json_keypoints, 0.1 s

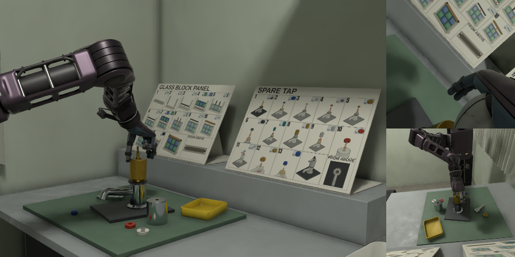R 581 -66 966, 0 0 -100, 99 14 0, 73, tips 15 -6 104, 20 80 106, 5 80 105, -8 34 55, -18 32 50. Camera -186 -1143 1202, 67 74 -11, 74 -67 1
{"arm": {"points": [580.4, -65.6, 1085.7, 534.6, -72.0, 965.5, 627.0, -59.2, 965.8], "thumb": [15.1, -6.0, 103.5], "index": [19.6, 79.9, 105.6], "middle": [5.4, 79.8, 105.1], "ring": [-8.3, 33.9, 55.5], "little": [-18.2, 32.4, 49.8]}}

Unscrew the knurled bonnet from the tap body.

{"arm": {"points": [575.7, -79.1, 1086.1, 530.6, -85.6, 966.0, 621.1, -72.9, 966.1], "thumb": [10.1, -4.0, 103.5], "index": [19.6, 79.8, 105.6], "middle": [5.5, 79.6, 105.1], "ring": [-8.4, 33.8, 55.0], "little": [-17.8, 32.3, 49.7]}}
